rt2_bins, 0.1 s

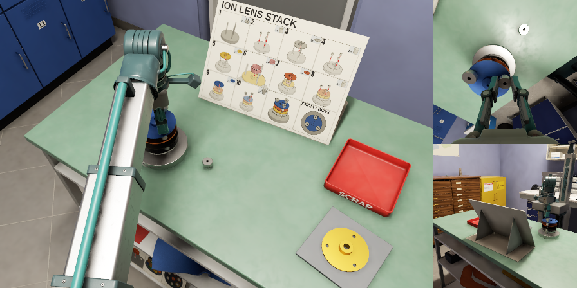R 706 350 146, 0 0 -100, -67 -74 0, 25. Camera 273 -124 845, 50 36 -78, 55 -83 -3

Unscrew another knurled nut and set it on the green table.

0 128 128 128 128 128 170 254
